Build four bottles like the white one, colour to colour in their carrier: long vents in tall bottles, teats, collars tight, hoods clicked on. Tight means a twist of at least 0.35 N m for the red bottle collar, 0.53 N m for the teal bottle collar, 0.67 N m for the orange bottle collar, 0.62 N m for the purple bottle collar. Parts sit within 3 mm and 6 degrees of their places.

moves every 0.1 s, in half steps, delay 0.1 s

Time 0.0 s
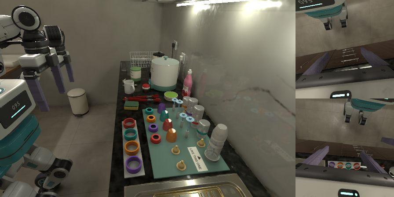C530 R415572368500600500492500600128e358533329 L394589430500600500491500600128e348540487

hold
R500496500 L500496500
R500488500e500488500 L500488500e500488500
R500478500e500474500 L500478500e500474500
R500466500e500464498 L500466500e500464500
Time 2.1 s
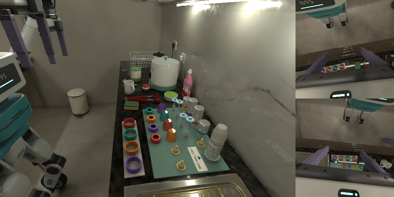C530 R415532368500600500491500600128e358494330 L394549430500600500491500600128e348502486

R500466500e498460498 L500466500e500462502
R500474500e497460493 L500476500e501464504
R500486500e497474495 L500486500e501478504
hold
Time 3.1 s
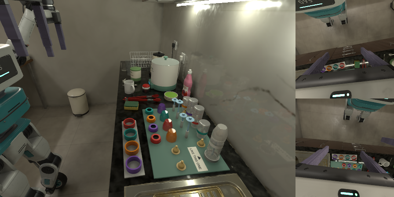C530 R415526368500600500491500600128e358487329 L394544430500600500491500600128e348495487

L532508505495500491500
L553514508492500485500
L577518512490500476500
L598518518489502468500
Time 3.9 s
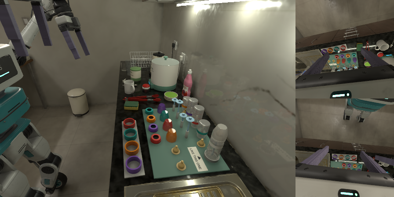C530 R415526368500600500491500600128e358487329 L429550437538591486498516599128e353507501

L638492552496510439500e503562555
L625484556498512437500e495564556
L608478558502514436500e489566555
L589472554508516436500e486566550
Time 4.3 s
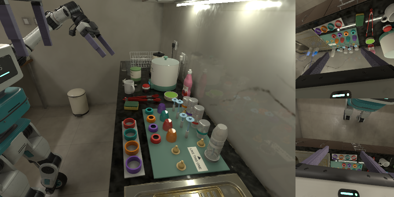C530 R415526368500600500491500600128e358487329 L458548448572566478514517598128e353520512

L567472551514516439500e483564546
L545472546515518444500e477560541
L527478537518518448500e474556536
L510484528520518452500
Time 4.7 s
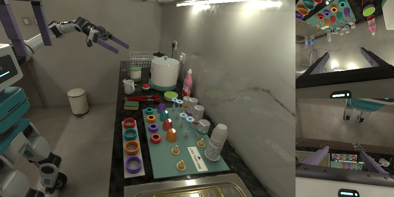C530 R415526368500600500491500600128e358487329 L471542459590533472531497595128e349533521

L497488518521518459500
L488494510519516467500
L485498506516512474500
L485500504511510480500
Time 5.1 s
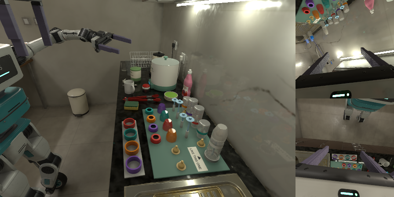C530 R415526368500600500491500600128e358487329 L470541462592511463538473588128e343542526

L489502502508508487500
L496502501505504495500
hold
L500500500
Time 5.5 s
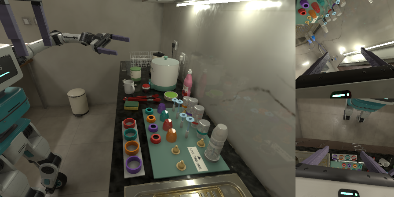C530 R415526368500600500491500600128e358487329 L468541463591505459540465585128e341544527

hold
hold
L500500500500500498500
L500494498503502496500
L498480498508504489500
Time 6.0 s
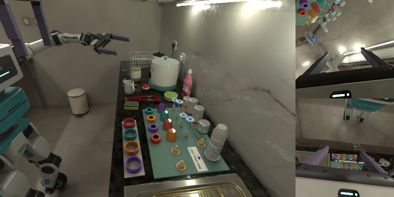C530 R415526368500600500491500600128e358487329 L468540462591504459540464584128e341544527

L495460495513506480500
L489448490520508473500
L482434485528512464500
L475428480537516457500
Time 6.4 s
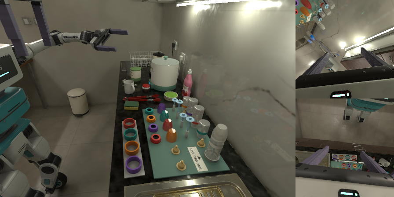C530 R415526368500600500491500600128e358487329 L466529460588493453535444575128e341543527

L466430474544518452500e492490501
L455436467551520447500e494496501
L447454465559520447500e489494502
L441470464565522447500e488492502
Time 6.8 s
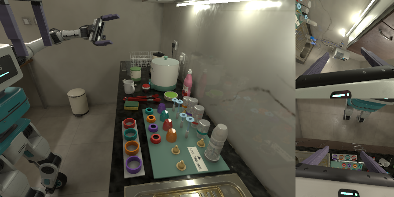C530 R415526368500600500491500600128e358487329 L456516453574483435515410542128e338541527

L438498468571522450500
L443524477576522453500
L449546492580522458500
L456566511581520464500
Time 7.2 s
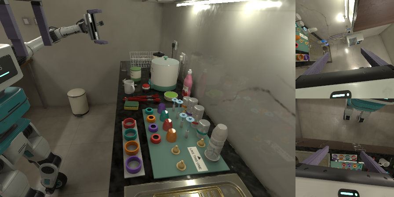C530 R415526368500600500491500600128e358487329 L443520449558501419482403486128e336539528

L465580531579516472500e489498502
L474584551578512478500
L481584570575510484500
L485576583570508491500
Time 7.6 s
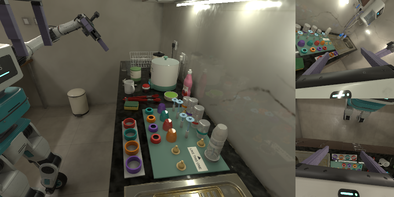C530 R415526368500600500491500600128e358487329 L437537460554538425462431438128e333538528

L486568587563504498500
L486556587555502501500
L487542581546500501500
L489532569536498502500
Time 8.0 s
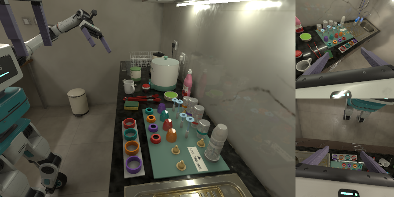C530 R415526368500600500491500600128e358487329 L434550479553565446460463416128e331537528

L492522553526498504500
L494514536518498503500
L498506516
hold
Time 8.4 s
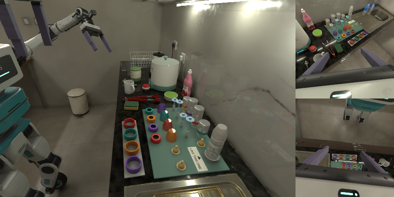C530 R415526368500600500491500600128e358487329 L433553487553573456461475411128e330536528

L500500500
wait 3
R503506507504500501500
R507518517508502501500
R511530530514504504500
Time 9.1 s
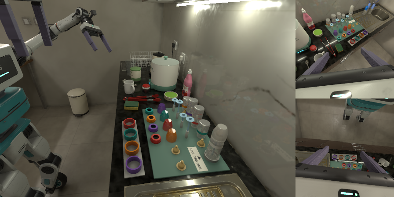C530 R416527369500600502492498600128e359487328 L433553487553573456461475411128e330536528

R513538545519506507500
R515544557525510510500e534520479
R513550569531514511500e539526472
R508554580538518516500e541530468
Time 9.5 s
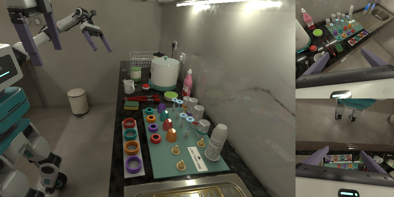C530 R419536380495598518498482598128e365491324 L433553487553573456461475411128e330536528

R502550591541522521500e544536466
R499544599546526528500e546542463
R494534602549532534500e547548459
R492520602550540542500e546556455
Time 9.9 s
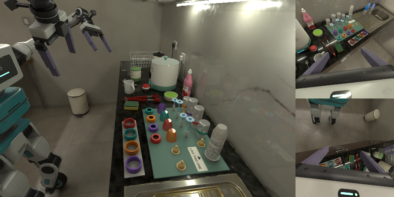C530 R419547401484585550521454586128e375500317 L433553487553573456461475411128e330536528

R491504596551544551500e544562452
R496490587550548556500e540568450
R505478574549550564500e537574447
R516470555547552572500e531578446
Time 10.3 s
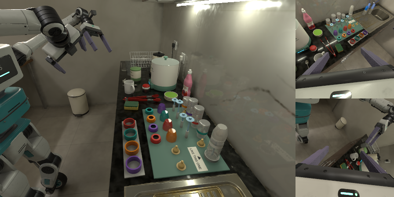C530 R418547421480553582566446551128e384515306 L433553487553573456461475411128e330536528

R531468535544554578500e523580447
R542472517542554582500e514582448
R551480498539552585500e506582446
R558494479537550587500e500578449
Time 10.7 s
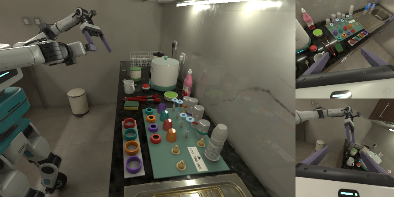C530 R425541427498515599599489504128e387532295 L433553487553573456461475411128e330537528

R561508463533548586500e493576452
R560524451530546582500
R556538442528544579500
R548550437525542575500
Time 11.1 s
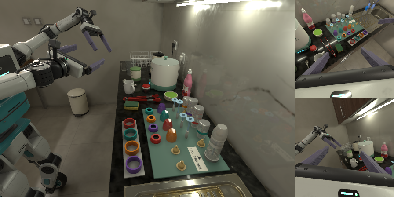C530 R438544418530499595581553475128e385547285 L433553487553573456461475411128e330536528

R541558436521540570500
R530564436518536564500
R520566436516534555500
R511562441513530549500
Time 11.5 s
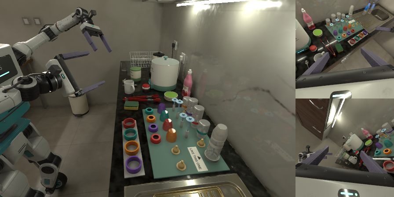C530 R446557404556507583534589469128e379558278 L433553487553573456461475411128e330536528

R504558448510526542500
R501550456509522536500
R498542463506518527500
R496532473503514519500
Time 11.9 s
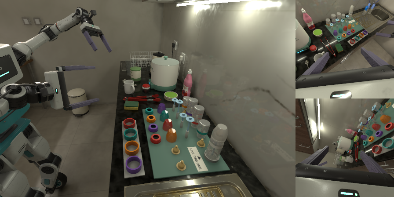C530 R446569393566520572500596473128e374561274 L433553487553573456461475411128e330536528

R497520483502510512500
R499510492
hold
hold
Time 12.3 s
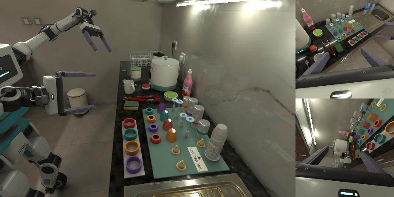C530 R446573390569524568491596475128e373562273 L433553487553573456461475411128e330536528

hold
B500500498
B501500491
B501500480
R502500498 B502500470
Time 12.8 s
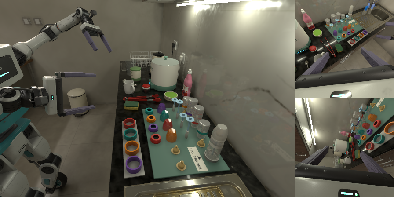C530 R446573387570524567491596475128e370562272 L435553485552572455459475412128e334536528

R501500496 L500500498 B502500461
L502500498 B503500452
B504500443
B504500437
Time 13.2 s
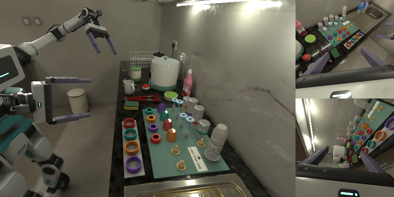C530 R445573369578524557488596476128e353562264 L447553467546573449448475418128e355536523

R500500498 L500500498 B504499432
B505499427
L500498498 B505500423
L502500498 B505500421
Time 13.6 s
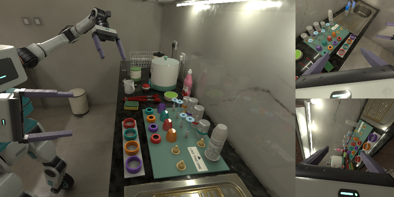C530 R438573340589524539483596480128e325561257 L461553435534573440432475431128e384536509

L500500500500502500500 B505500421
B505500422
B504499425
B504499428
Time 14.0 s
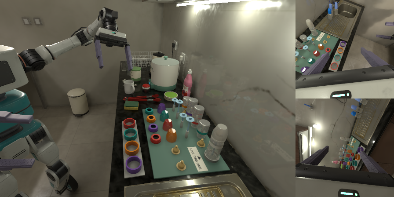C530 R424573310596524517479596484128e294561257 L469553397517573434417475450128e412536487

B504500433
B504500439
B504500446
L500500503500498500500 B503500454
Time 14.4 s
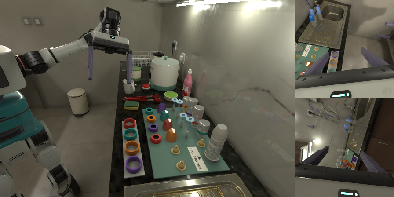C530 R407573289597524498476596489128e270561262 L468553365504573432409475468128e429536466

B502500463
R501500502 B502500472
B501500482
R504500502 L503500503
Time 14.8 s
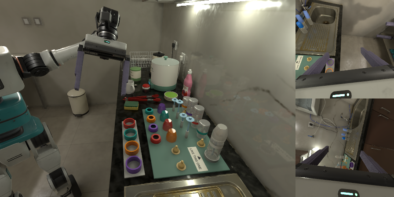C530 R396573279596524487475596492128e259562266 L465553349497573432406475477128e436536455

B505500505
B513500516
B523501528
R504504499 L504504499 B533501540
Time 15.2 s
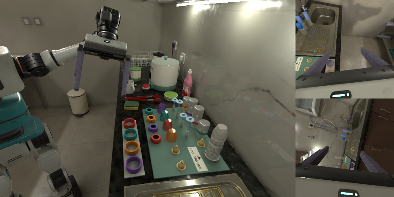C530 R401572279597524490475596491128e268562260 L469553351499573431407475474128e437536457

B541502550
B548502559
R503500500 B554503566
B558504571
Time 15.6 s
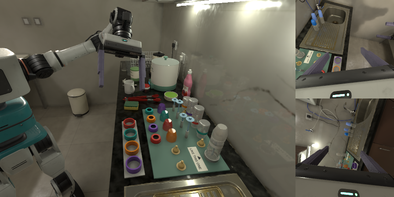C530 R432573282597524506477596487128e307562240 L487553363510573432412475460128e438537463

L501502502 B561504574
R503500501 B562504576
L501500502 B561504575
B558505572
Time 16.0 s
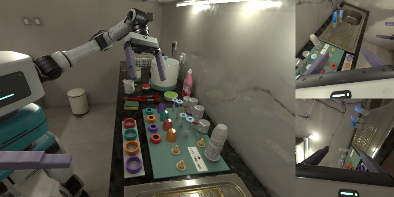C530 R475573293593524528480596482128e363562224 L509553385526573436424475441128e439537471

B555504568
B550503562
B543502553
R496500499500500500500 L498498498 B534502543
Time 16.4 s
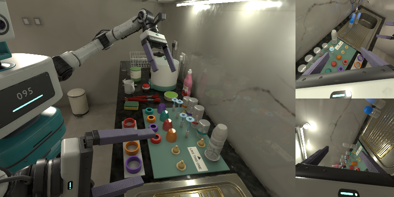C530 R509573312586524546484596478128e411562221 L525554409538573443437475426128e438537478

R496498498 L498498498 B526501532
B517500521
B507500509
R496500496 L498498496
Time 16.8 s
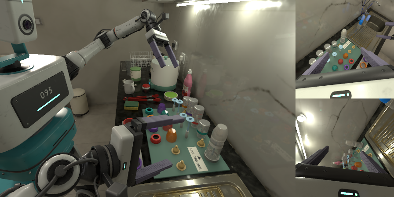C530 R523573322581524553486596477128e428561223 L530554420542573446444475421128e437536481

R496498498
L500500500
hold
hold
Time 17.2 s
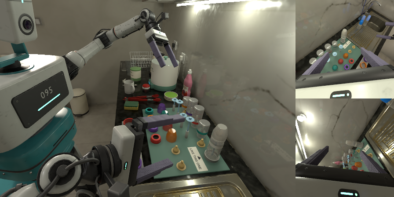C530 R522573321581524553486596477128e427562222 L529553419542573446444475421128e437536481

hold
E501501
E515517
E542545
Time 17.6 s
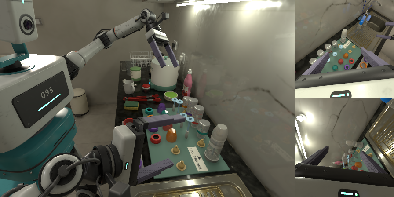C530 R522573321581524553486596477128e427562222 L529553419543573446444475421128e437536481

E571576
E588595
E587594
E565571
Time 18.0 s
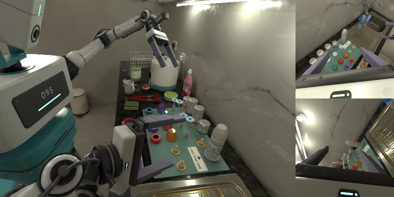C530 R522573321581524553486596477128e427562222 L529553419543573446444475421128e437536481

hold
hold
hold
hold
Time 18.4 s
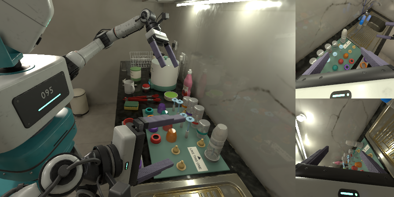C530 R522573321581524553486596477128e427562222 L529553419543573446444475421128e437536481

hold
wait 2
R500502509503500497488 L507506499502494501496
R500504520507500494460 L515514500502488501486
R500508539514502493460 L527526499504480502500
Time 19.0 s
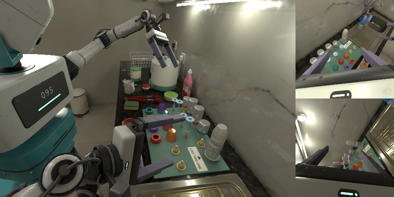C530 R522573324582521554488597480128e428564223 L531555419545573449447475419128e438536481

R500508555520502489460 L536536499505472502474
R499508561522502486469 L540540498505466502500
R499508556522504486500 L542542499505464502489
R498506543516504490500 L541542501508464501500
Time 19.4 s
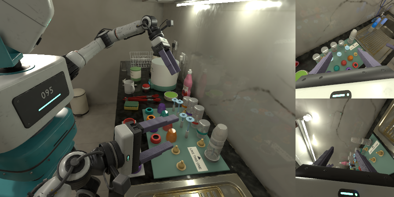C530 R522575336584505554497600495088e435581231 L539563419554576464469478408091e441534478

R499504526510502493500 L541542501508466501489
R501502512506500496500 L542542499506466501500
L541542501505464502488e533468466
R500500500 L539542500507464503500e537468462
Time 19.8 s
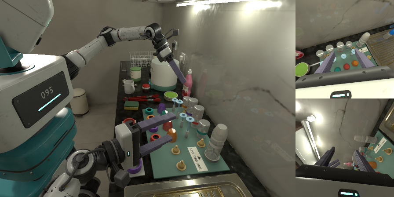C530 R522576340584500554500600500080e436588235 L549573419559579483495483402068e447529473

L539538500508464501500
L539542502505464502500e548492456
L539542502505464502500e552500453
L537542501506464501500
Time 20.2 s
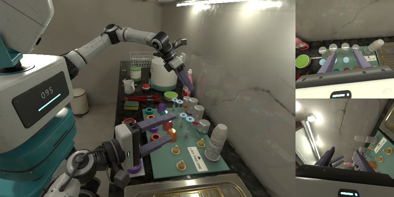C530 R522576340584500554500600500080e436588235 L557582419559581504522488403068e458526463

L538540499506464501500
L538540499507466503500
L538540499507466503500
L535540500508464501500
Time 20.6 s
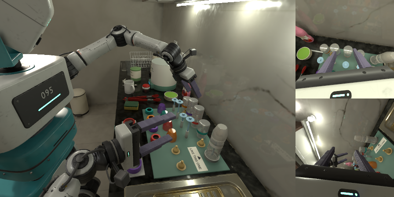C530 R522576339584500554500600500080e436588235 L566591419554581523547494412068e470527448

L535540500506464501500
L535538500506466501500
L531536499506470501500
L523528497504478500500e532540440
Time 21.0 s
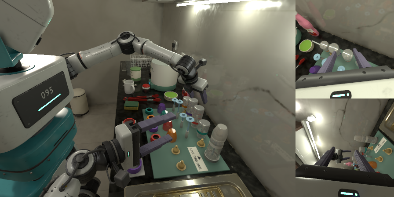C530 R522576339584500554500600500080e436588235 L573600419544580540569499427068e479533430

L513518499504486502500e519536463
L506508501502492501500
hold
hold
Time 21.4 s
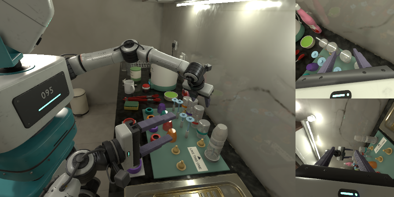C530 R522576340584500554500600500080e436588235 L575602419541580545574500433068e482538424

hold
L501512503
L499528502
L500542500
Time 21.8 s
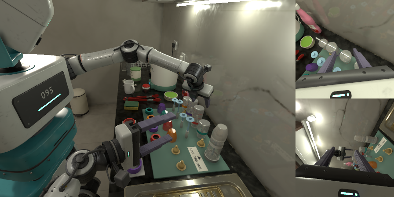C530 R522576339584500554500600500080e436588235 L575605419541580545574500432068e482539425

L500546500
L500542500
L500532500
L500518500
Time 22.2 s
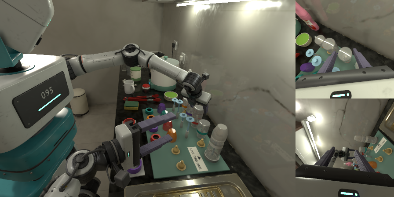C530 R522576339584500554500600500080e436588235 L575614419541580545574500432068e483544424

hold
hold
L500498500500500500485
hold
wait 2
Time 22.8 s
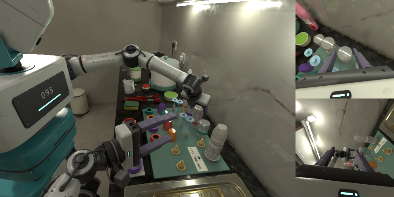C530 R522576339584500554500600500080e436588235 L575614419541580545574500432064e483544424

hold
hold
L500498500
L500484500
L500462500
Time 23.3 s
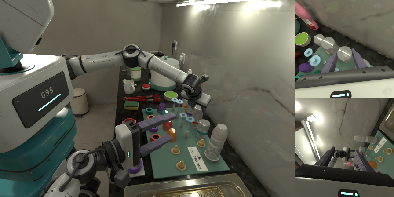C530 R522576340584500554500600500080e436588235 L575613419541580545574500432055e483543425

L500434500
L500414500498500499500
L501410498492500499500
L501416494482500496500
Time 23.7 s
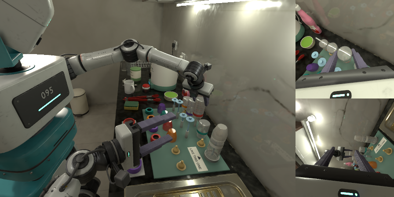C530 R522576339584500554500600500080e436588235 L575596419541581542573498432055e481536426

L499430488473502492500
L495446482467504490500
L484466467465502491500
L476480452465502491500
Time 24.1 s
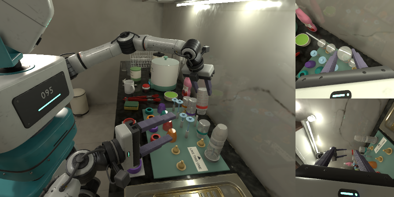C530 R522576340584500554500600500080e436588235 L573584414547585522572477434055e476530437

L466492443463504490500e473492560
L464496440463502490500e468496560
L460498438463502490500
L463496437463504490500
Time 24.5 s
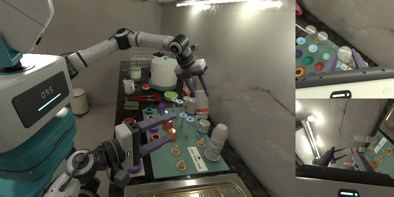C530 R522576340584500554500600500080e436587235 L565582401555584497567454442055e470529450

L463496437464504493500
L463496437464504493500
L462496439462502492500
L462494439462502492500
